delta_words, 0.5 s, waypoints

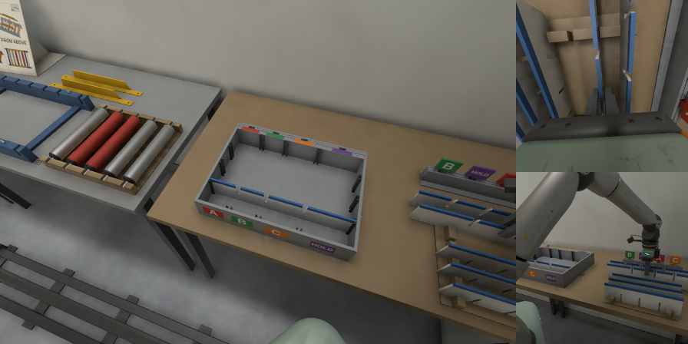R 608 577 252, 0 100 -1, 32 1 95, 11. Base. Camera 635, 0 80 60, 100 0 0

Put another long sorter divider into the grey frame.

R up 22 close 11 B500500500
